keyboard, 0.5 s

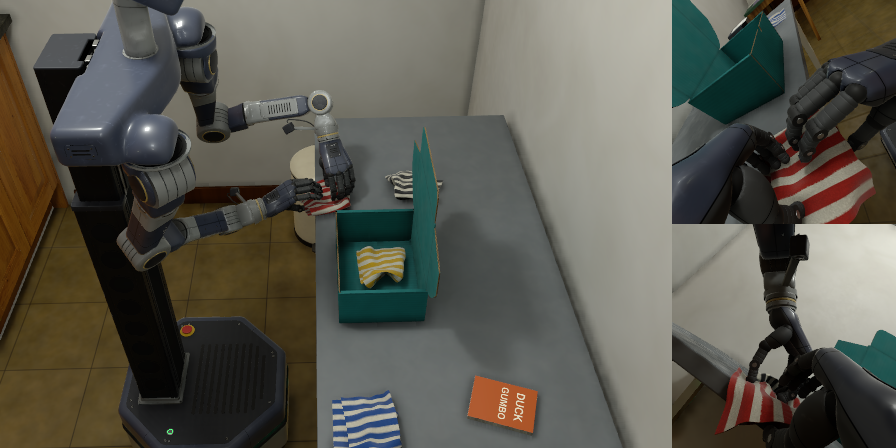R -76 1234 1394, 79 53 31, 49 -85 19, 51, tips 15 16 124, 21 81 125, 4 83 125, -13 79 122, -28 81 109. L -19 1227 1423, 1 100 -3, -34 3 94, 47, tips 15 -16 124, 21 -77 125, 5 -78 125, -13 -78 122, -28 -80 109. Base. Camera 2044, 0 69 72, 100 0 0

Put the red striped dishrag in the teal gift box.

R> d4 r6 w2 x26 thumb 0 16 -2 index 0 -15 -1 middle 0 -12 -1 ring 0 -15 0 little 0 -13 0 L> middle -1 1 0
